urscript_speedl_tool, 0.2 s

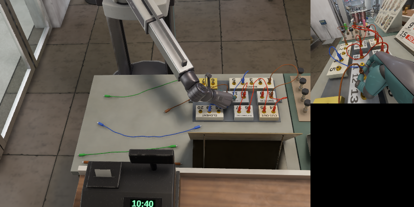R 212 1450 1251, 20 71 67, 90 13 -41, 0, tips 20 36 104, 19 56 102, 7 32 72, -8 29 65, -17 31 56. Base. Camera 1484, -7 76 64, 100 9 0

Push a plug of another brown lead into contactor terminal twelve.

speedl(in_tool([0.012, -0.001, -0.014, 0.00, 0.00, 0.00]), a=5)
rq_move(255)
set_thumb([0.001, 0.002, 0.005])
set_index([0.000, 0.000, 0.000])
set_middle([0.000, 0.006, -0.010])
set_ring([0.001, 0.001, -0.011])
set_little([0.000, 0.000, 0.000])
set_base([0.000, 0.000, 0.00])
